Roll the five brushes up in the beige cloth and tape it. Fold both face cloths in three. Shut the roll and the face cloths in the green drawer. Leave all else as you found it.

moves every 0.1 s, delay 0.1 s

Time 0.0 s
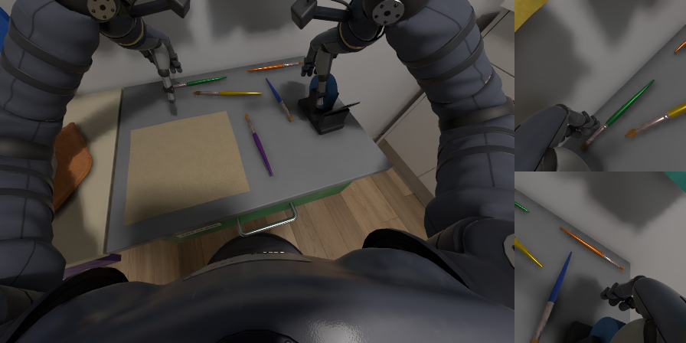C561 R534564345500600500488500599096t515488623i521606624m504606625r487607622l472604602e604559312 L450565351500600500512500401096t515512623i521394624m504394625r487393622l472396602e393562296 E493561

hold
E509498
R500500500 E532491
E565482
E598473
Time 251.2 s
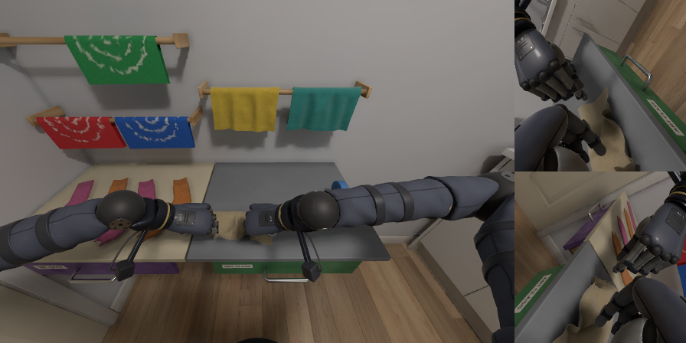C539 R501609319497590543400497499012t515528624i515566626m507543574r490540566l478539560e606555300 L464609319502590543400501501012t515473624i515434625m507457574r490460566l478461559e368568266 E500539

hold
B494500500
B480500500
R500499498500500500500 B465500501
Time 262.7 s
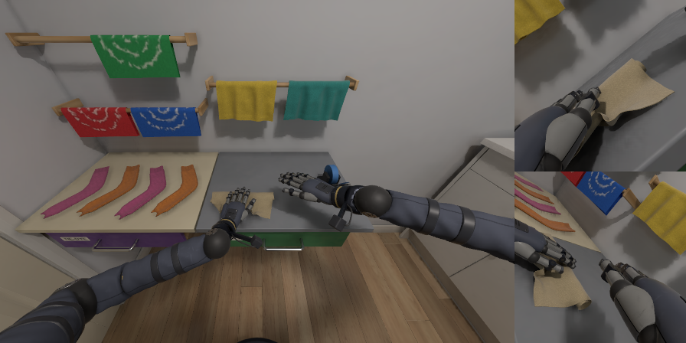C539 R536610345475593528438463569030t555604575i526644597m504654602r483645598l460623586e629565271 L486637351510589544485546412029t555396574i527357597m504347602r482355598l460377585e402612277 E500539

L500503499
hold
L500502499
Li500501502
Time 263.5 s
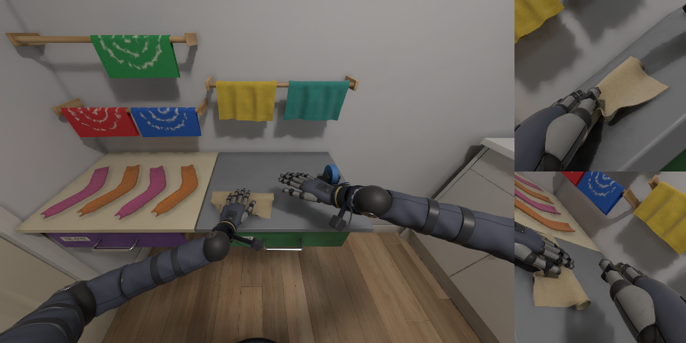C539 R536610346475593528438463569030t555604575i526644597m504654602r483645598l460623586e629565271 L486638351510589545485546412030t555396574i527355595m504347602r482355597l460377585e403613277 E500539

Lr500500501
hold
Li499502503
Ll501501500
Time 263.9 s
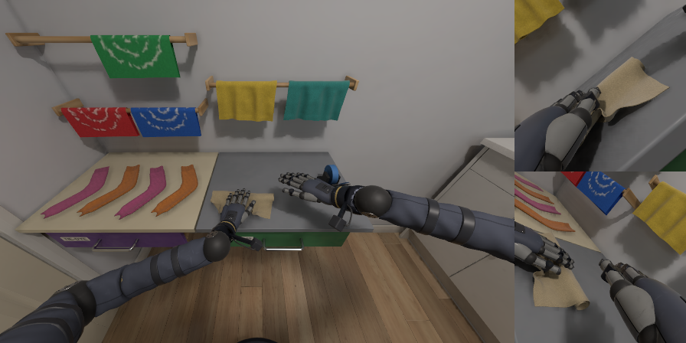C539 R536610345475593528438463569030t555604575i526644597m504654602r483645598l460623586e629565271 L486638351510589545485546412030t555396574i527356596m504347602r482355597l460377585e403613277 E500539

Li499503503r500501501
Li500502502
Li500502502
Li500502502
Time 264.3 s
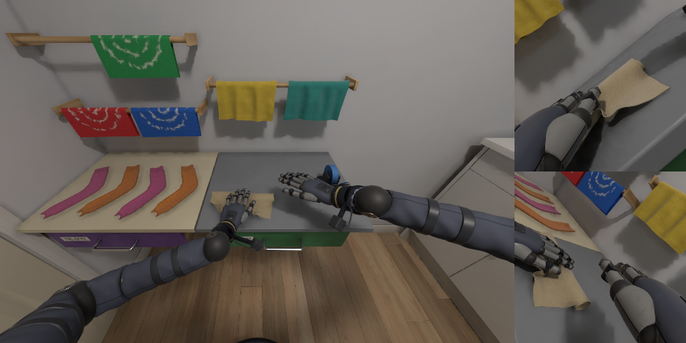C539 R536610346475593528438463569030t555604575i526644597m504654602r483645598l460623586e629565271 L486638351510589545485546412030t555396574i527356597m504347602r483355598l461377585e402613277 E500539

Lr500500499l500501501
hold
Ll500501502
hold
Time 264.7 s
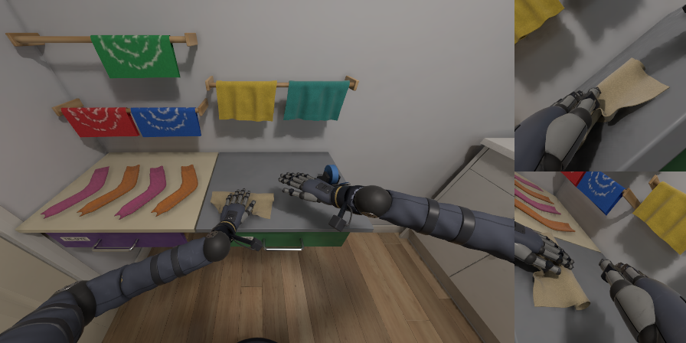C539 R536610346475593528438463569030t555604575i526644597m504654602r483645598l460623586e629565271 L486638351510589545485546412030t555396574i527357597m504347602r483355597l461378585e402613277 E500539

Ll499500501
Lr500500501
hold
Ll500501501
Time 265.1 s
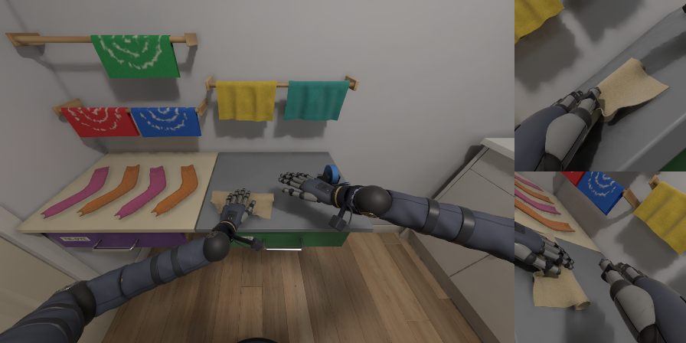C539 R536610346475593528438463569030t555604575i526644597m504654602r483645598l460623586e629565271 L486638351510589545485546412029t555396574i527357597m504347602r482355597l460377585e403613277 E500539

hold
hold
hold
hold
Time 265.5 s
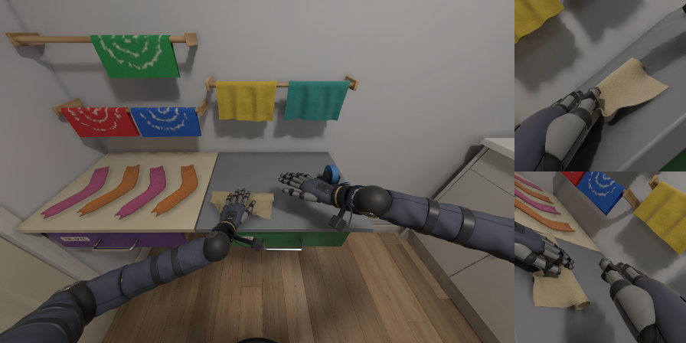C539 R536610346475593528438463569030t555604575i526644597m504654602r483645598l460623586e629565271 L486638351510589545485546412029t555396574i527357597m504347602r483355598l460377585e403613277 E500539

hold
hold
hold
hold
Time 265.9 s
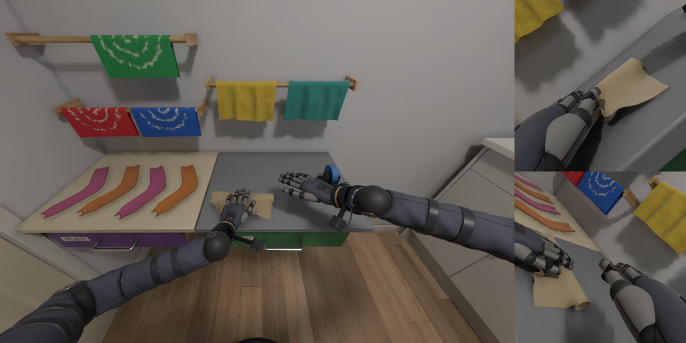C539 R536610346475593528438463569030t555604575i526644597m504654602r483645598l460623586e629565271 L486638351510589545485546412029t555396574i527357597m504347602r483355598l460377585e403613277 E500539

Ll501501500
hold
hold
Li500501501
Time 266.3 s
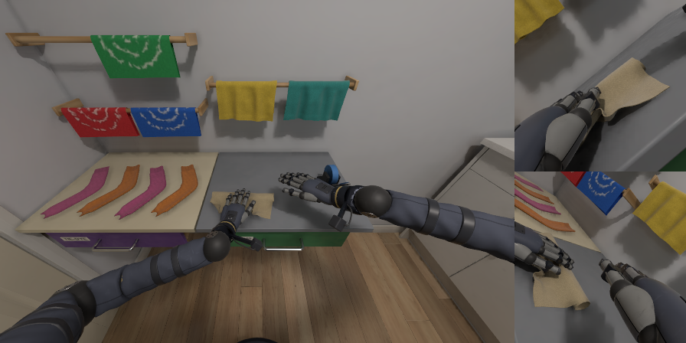C539 R536610346475593528438463569030t555604575i526644597m504654602r483645598l460623586e629565271 L486638351510589545485546412029t555396574i527357597m504347602r483355598l460378585e403613277 E500539

Ll500501501
hold
Ll500500501
hold
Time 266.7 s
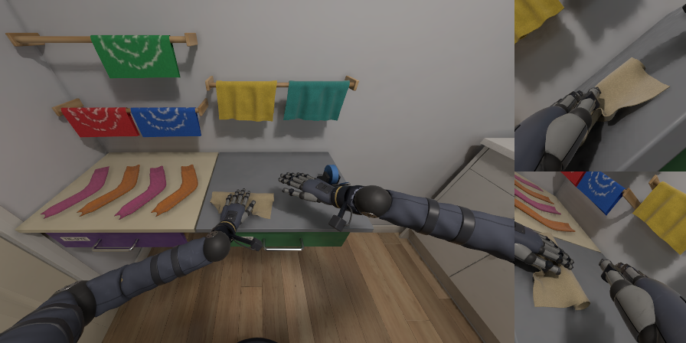C539 R536610346475593528438463569030t555604575i526644597m504654602r483645598l460623586e629565271 L486638351510589545485546412029t555396574i527357597m504347602r483355598l460378585e403613277 E500539

hold
hold
hold
hold
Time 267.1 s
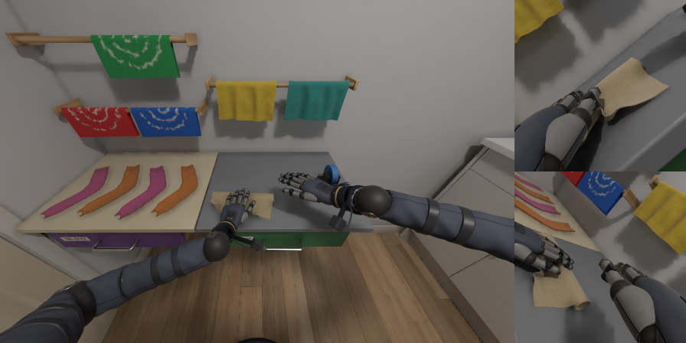C539 R536610346475593528438463569030t555604575i526644597m504654602r483645598l460623586e629565271 L486638351510589545485546412029t555396574i527357597m504347602r483355598l460377585e403613277 E500539

Li500500501
hold
hold
Li500501501l499500500
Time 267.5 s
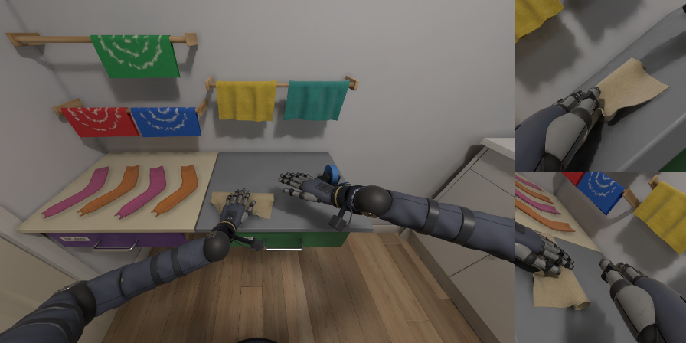C539 R536610346475593528438463569030t555604575i526644597m504654602r483645598l460623586e629565271 L486638351510589545485546412030t555396574i527355596m504347602r483355598l460377585e403613277 E500539

hold
hold
Li500500499
Ll500501501
